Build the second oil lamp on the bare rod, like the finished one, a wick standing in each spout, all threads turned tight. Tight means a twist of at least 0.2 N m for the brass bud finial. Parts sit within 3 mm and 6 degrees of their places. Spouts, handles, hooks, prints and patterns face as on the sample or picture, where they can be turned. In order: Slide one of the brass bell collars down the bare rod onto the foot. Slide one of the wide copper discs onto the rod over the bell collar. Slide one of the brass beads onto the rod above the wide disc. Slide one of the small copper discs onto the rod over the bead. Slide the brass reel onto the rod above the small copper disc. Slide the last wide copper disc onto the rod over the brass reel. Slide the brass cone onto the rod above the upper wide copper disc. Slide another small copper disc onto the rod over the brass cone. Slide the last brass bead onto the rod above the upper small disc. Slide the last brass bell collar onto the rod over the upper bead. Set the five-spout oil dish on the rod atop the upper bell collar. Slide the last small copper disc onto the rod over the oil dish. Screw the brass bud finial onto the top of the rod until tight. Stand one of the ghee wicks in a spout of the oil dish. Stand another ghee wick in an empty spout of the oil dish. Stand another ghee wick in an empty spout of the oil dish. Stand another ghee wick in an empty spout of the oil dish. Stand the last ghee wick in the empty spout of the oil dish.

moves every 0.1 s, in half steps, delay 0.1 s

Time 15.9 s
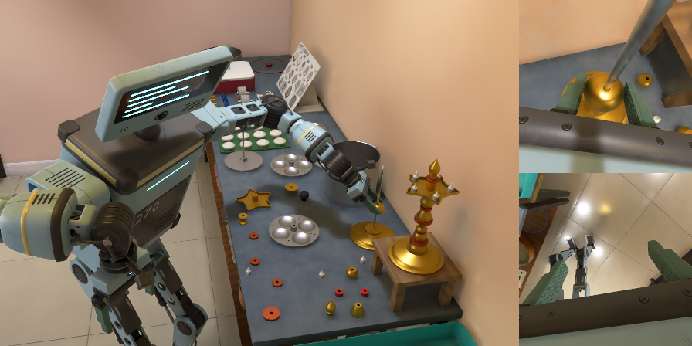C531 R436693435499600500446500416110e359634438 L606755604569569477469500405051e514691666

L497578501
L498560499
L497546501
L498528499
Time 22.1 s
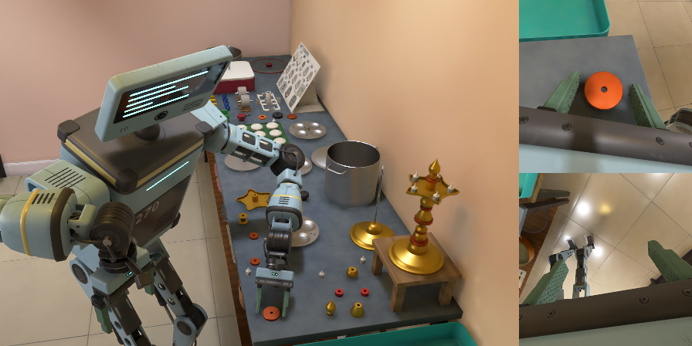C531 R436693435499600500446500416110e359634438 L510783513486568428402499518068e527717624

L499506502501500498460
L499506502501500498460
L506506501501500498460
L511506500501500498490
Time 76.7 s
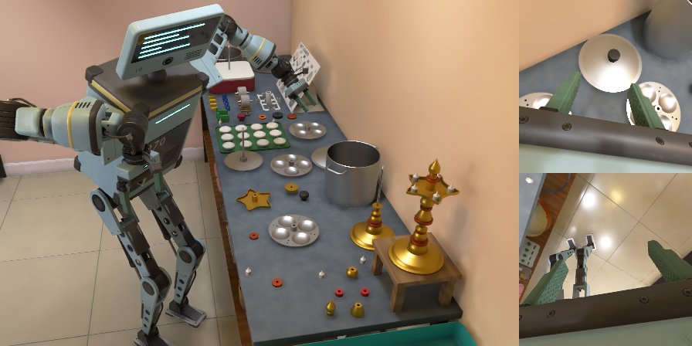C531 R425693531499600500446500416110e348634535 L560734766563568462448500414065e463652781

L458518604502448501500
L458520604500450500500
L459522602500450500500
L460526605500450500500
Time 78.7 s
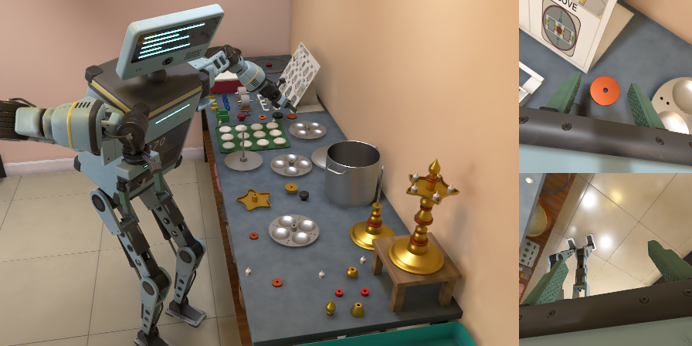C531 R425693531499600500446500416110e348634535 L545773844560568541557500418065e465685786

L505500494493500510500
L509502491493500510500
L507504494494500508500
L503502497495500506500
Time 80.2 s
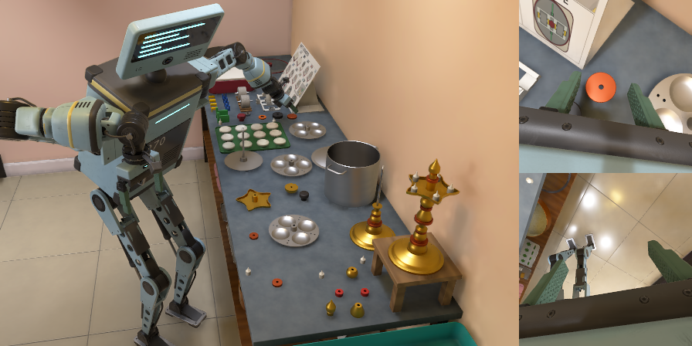C531 R425693531499600500446500416110e348634535 L546774843554576537557500418065e474681783

hold
Le487506505
hold
L499500502501500498500
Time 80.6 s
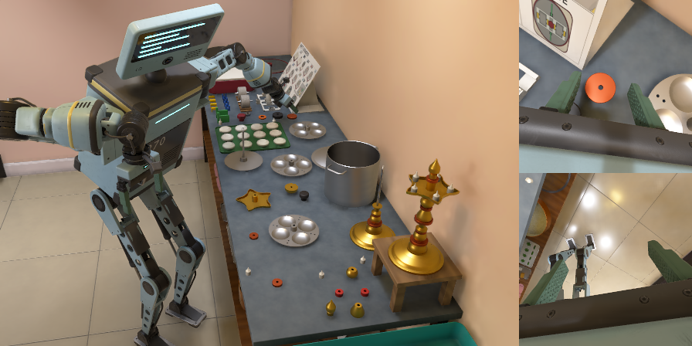C531 R425693531499600500446500416110e348634535 L546774843554576537557500418065e473681783

L500500500
hold
Le492504503
hold
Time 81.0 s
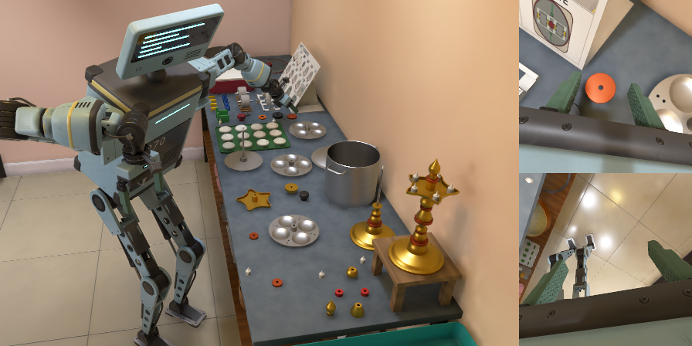C531 R425693531499600500446500416110e348634535 L546774843554575537557500418065e472682784

Le488506503
L501500498
Le487510505
hold
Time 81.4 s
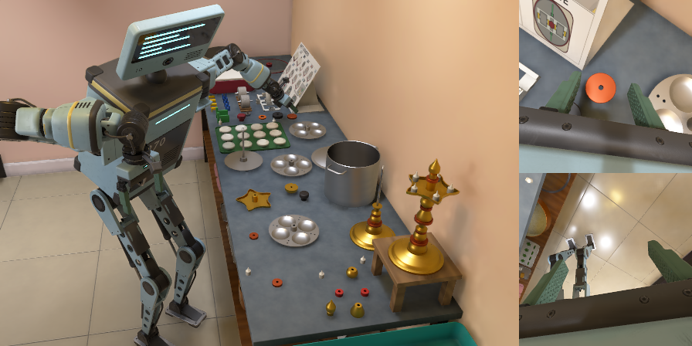C531 R425693531499600500446500416110e348635535 L546774843554575537557500418065e469684785

Le480516506
hold
Le475522507
Re501502498 L501502498e469532506
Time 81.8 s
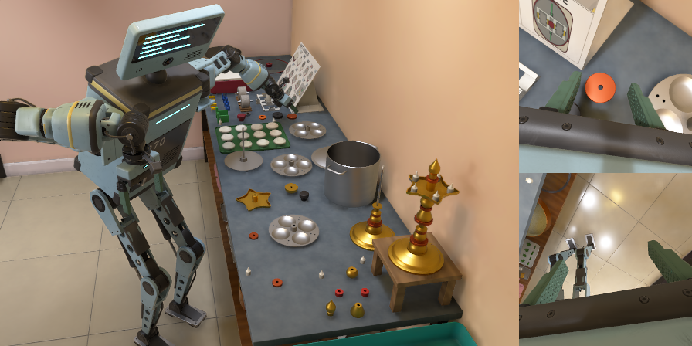C531 R425693531499600500446500416110e348635535 L546773843554575538557500418065e467686785

Le470538504
Le471542502
L498502499e470546500
Le476540496
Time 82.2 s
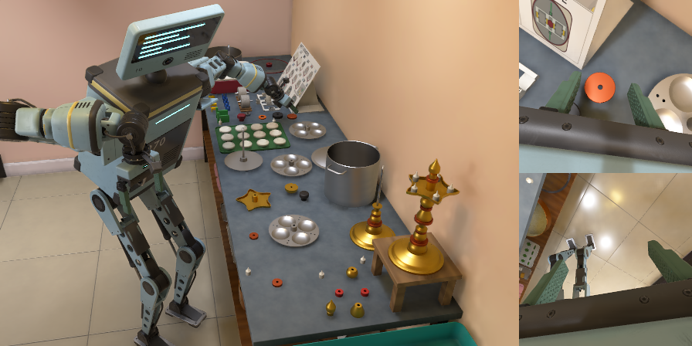C531 R425693531499600500446500416110e348635534 L546774843554575538557500418065e458696786

hold
hold
L499502502499500502500
L500500500
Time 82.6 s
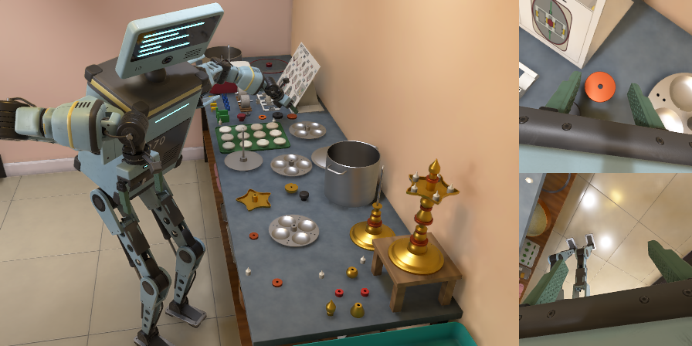C531 R425693531499600500446500416110e348634534 L546774843554575538557501418065e457699785

hold
L501506503501500498500
L508520508505500494500e505528494
L509532510506500492500e508546488
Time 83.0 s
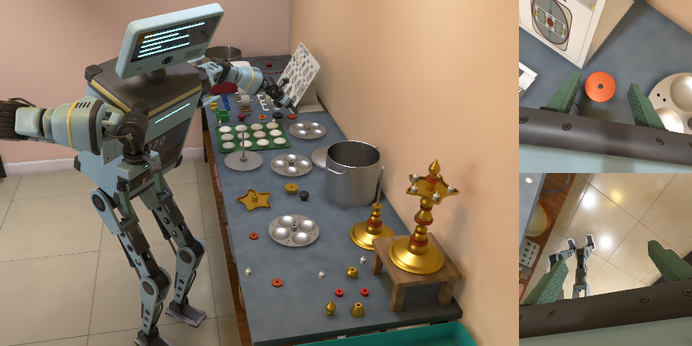C531 R425693531499600500446500416110e348634534 L546774843554575537557500418065e457699785

L506538507503500493500e509550484
L505532502e512538483
L502526501e510528487
L499516502e504520491
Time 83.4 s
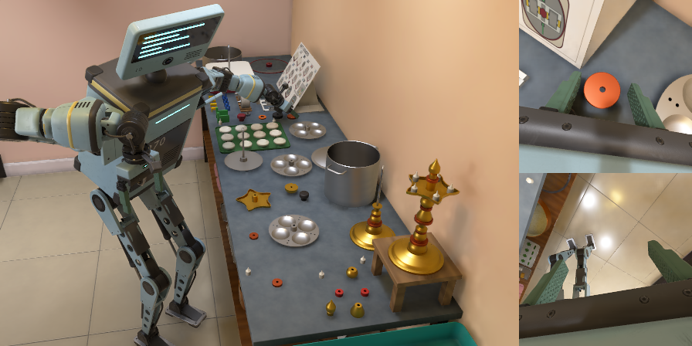C531 R425693531500600500446500416110e348635534 L548782845558571540557500418065e460710781

L497508501e500514496
L502502501
hold
hold
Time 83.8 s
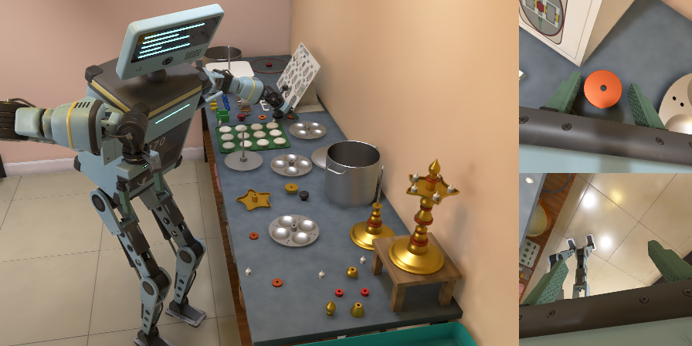C531 R425693531500600500446500416110e348635535 L547783845558571539556500417065e460710781

hold
hold
hold
L501502503
L500502504
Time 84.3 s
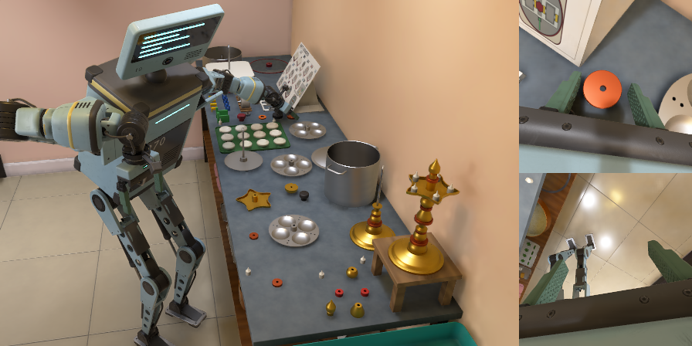C531 R425693531499600500446500416110e348635534 L547783845558571539557500417065e460710781

hold
hold
hold
L499504502500500500460
L499504502500500500460
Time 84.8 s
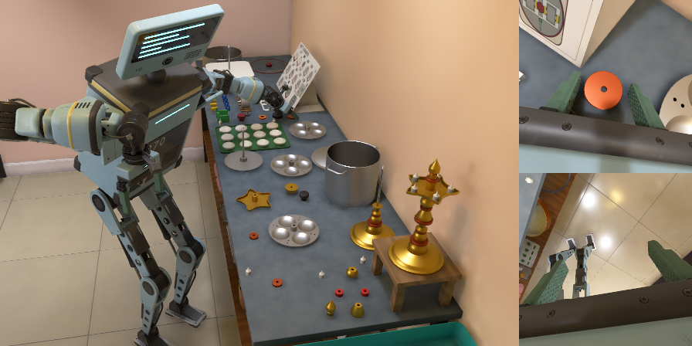C531 R425693531499600500446500416110e348635534 L547783845558571539556500417065e460711781

L499502502502498501460
L499502502502498501490
L501490503500500500490
L501466503500500500490
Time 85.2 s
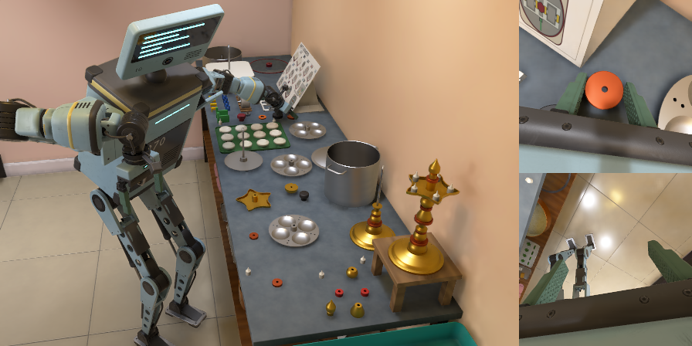C531 R425693531499600500446500416110e348635534 L547783845558571540557500418051e460710781

L504442486500502500500
L508428462500506500500e457450523
L514426438500510500500e453464516
L518434420501512498500
